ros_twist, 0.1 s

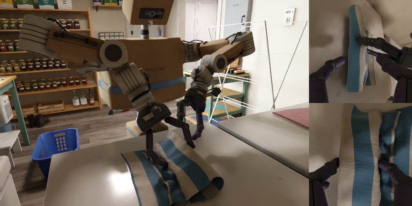R 522 -171 46, 48 31 -82, -15 -89 -43, 68, tips 0 -45 146, 0 40 146. L 477 -98 84, 52 -69 -50, -10 -63 77, 60, tips 0 38 146, 0 -38 146. Base. Camera 889 -436 332, -83 46 -30, 49 87 -3

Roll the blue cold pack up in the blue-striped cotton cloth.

right_twist: {linear: {x: 0.001, y: -0.009, z: 0.004}, angular: {x: 0.69, y: -0.12, z: 0.03}}
right_gripper: {position: 0.053}
right_thumb: {thumb_x: 0.000, thumb_y: 0.000, thumb_z: 0.000}
right_index: {index_x: 0.000, index_y: 0.000, index_z: 0.000}
left_twist: {linear: {x: -0.010, y: -0.074, z: -0.043}, angular: {x: 0.01, y: 0.00, z: -0.03}}
left_gripper: {position: 0.060}
left_thumb: {thumb_x: 0.000, thumb_y: 0.000, thumb_z: 0.000}
left_index: {index_x: 0.000, index_y: 0.000, index_z: 0.000}
cmd_vel: {linear: {x: 0.000, y: 0.000}, angular: {z: 0.00}}
